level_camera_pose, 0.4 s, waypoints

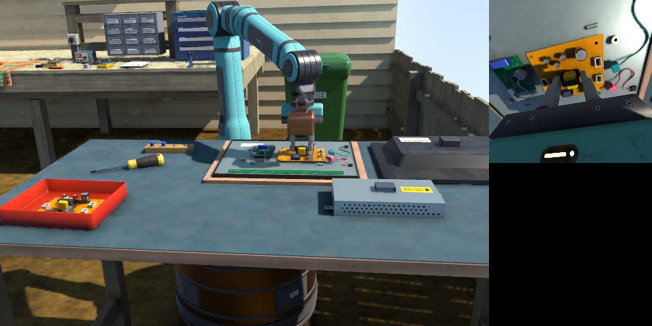R 147 399 1244, 0 100 0, 99 0 -14, 38. Base. Camera 1296, -1 33 94, 100 4 0
R537600561500600500599500486038 B500500500

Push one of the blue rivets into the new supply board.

R537598561500600500599500486046
